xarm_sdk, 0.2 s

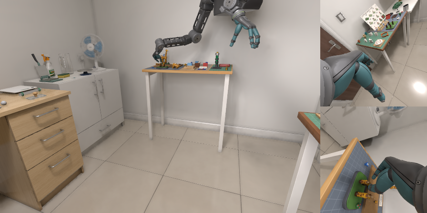R 387 -530 893, -53 -31 -79, 50 -87 0, 10, tips 15 29 124, 15 64 126, 6 44 72, -10 40 66. L 272 409 1039, 7 -4 -100, 27 -96 6, 96, tips 15 12 123, 21 -106 124, 4 -106 125, -13 -107 122. Base. Camera 970 1143 1063, -30 -89 -34, -94 34 -3
right.set_servo_cartesian([386.9, -529.6, 892.5, 179.9, 38.1, 29.9])
right.set_gripper_position(86)
right.move_thumb(14.8, 29.4, 124.4)
right.move_index(15.0, 64.4, 125.7)
right.move_middle(6.0, 43.7, 71.9)
right.move_ring(-9.8, 40.4, 65.5)
left.set_servo_cartesian([272.0, 409.3, 1038.9, 176.6, -3.4, 16.0])
left.set_gripper_position(850)
left.move_thumb(15.0, 12.0, 123.1)
left.move_index(21.1, -105.6, 124.2)
left.move_middle(4.0, -106.2, 125.3)
left.move_ring(-12.6, -106.9, 121.5)
base.move(0.0, 0.0, 0.0)

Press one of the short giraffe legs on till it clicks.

right.set_servo_cartesian([384.1, -531.0, 895.4, 179.4, 26.6, 27.6])
right.set_gripper_position(87)
right.move_thumb(15.2, 29.4, 124.4)
right.move_index(14.7, 64.2, 125.6)
right.move_middle(6.1, 43.7, 73.8)
right.move_ring(-9.8, 40.4, 65.4)
left.set_servo_cartesian([271.8, 409.4, 1038.9, 176.6, -3.4, 16.0])
base.move(0.0, 0.1, 0.0)
